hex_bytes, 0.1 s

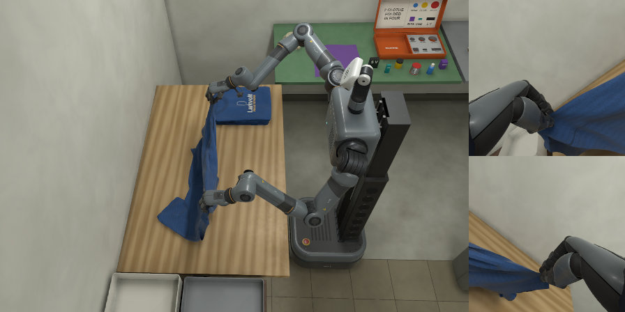R -179 1444 1371, -32 95 -1, -95 -32 1, 0, tips 16 40 124, 24 51 125, 6 52 125, -13 47 121. L -185 1463 791, -38 92 0, 92 38 -1, 0, tips 16 -38 125, 24 -54 125, 6 -52 127, -13 -48 121. Base. Camera 1758, -4 81 58, 100 5 0

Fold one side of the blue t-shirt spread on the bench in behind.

80182B777800800800FFF8008008008008008008008008008008008007FD7D6785800800800FFF800800800800800800800800800800800800800800800
